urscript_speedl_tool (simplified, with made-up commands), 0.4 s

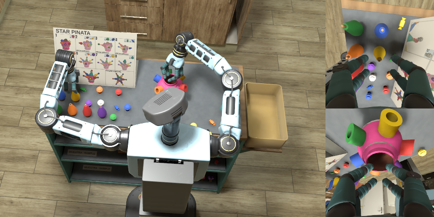R 93 1511 1111, -26 91 -33, 78 0 -63, 25, tips 19 -20 131, 19 21 131, -19 13 128, -19 -14 129. L -385 1569 1088, 0 100 0, -2 0 100, 48, tips 19 32 131, 19 -32 131, -19 -32 131, -19 32 131. Base. Camera 2566, 3 85 52, 100 -4 0

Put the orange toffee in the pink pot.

right: speedl(in_tool([0.013, 0.089, -0.050, -0.12, 0.03, -0.25]), a=5)
right: rq_move(181)
right: set_thumb([0.000, 0.000, 0.000])
right: set_index([0.000, -0.002, 0.000])
right: set_middle([0.000, 0.008, 0.003])
right: set_ring([0.000, -0.006, 0.002])
left: speedl(in_tool([0.000, 0.000, 0.000, 0.00, 0.00, 0.00]), a=5)
left: rq_move(145)
left: set_thumb([0.000, 0.000, 0.000])
left: set_index([0.000, 0.000, 0.000])
left: set_middle([0.000, 0.000, 0.000])
left: set_ring([0.000, 0.000, 0.000])
set_base([0.000, 0.000, 0.000])
